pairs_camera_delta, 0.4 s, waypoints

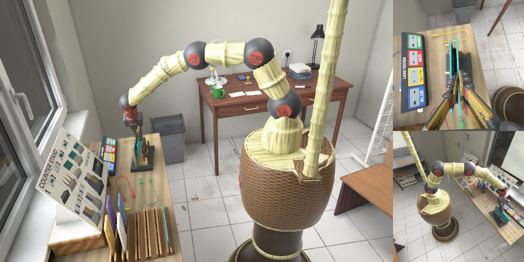R -313 27 1534, 0 57 82, 100 -8 5, 4. Base. Camera 871, -6 -86 -51

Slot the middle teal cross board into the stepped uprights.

position x=+0 y=+2 z=+4 rotation rx=+0.1 ry=+0.2 rz=-0.4 grip=-4 | base forward=+0 left=+0 turn_left=+0.0
